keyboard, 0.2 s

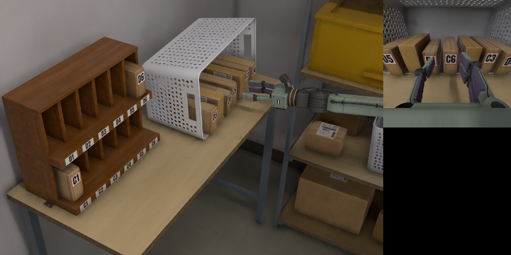R 215 944 1523, -88 13 46, 46 0 89, 56. Base. Camera 1037, 0 59 81, 100 -1 0

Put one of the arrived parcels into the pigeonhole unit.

> a1 f5 w9
